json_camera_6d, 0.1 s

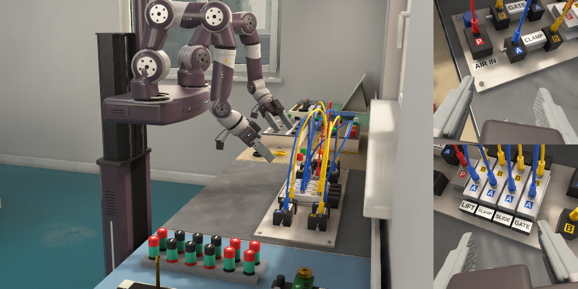R 162 32 1550, 68 66 31, 20 23 -95, 70. L 276 -71 1966, 48 81 -35, -74 16 -65, 70. Base. Camera 559, 0 -97 -23
{"right": {"position": [0.162, 0.032, 1.550], "rotation": [0.702, -0.712, -0.025, 0.201, 0.232, -0.952], "gripper": 0.070}, "left": {"position": [0.276, -0.071, 1.966], "rotation": [0.470, -0.567, -0.676, -0.743, 0.159, -0.650], "gripper": 0.070}, "base": [0.000, 0.000, 0.000]}

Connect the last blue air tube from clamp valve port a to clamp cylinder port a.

{"right": {"position": [0.156, 0.028, 1.544], "rotation": [0.703, -0.710, -0.024, 0.201, 0.231, -0.952], "gripper": 0.070}, "left": {"position": [0.273, -0.078, 1.973], "rotation": [0.471, -0.565, -0.677, -0.745, 0.155, -0.649], "gripper": 0.070}, "base": [0.000, 0.000, 0.000]}
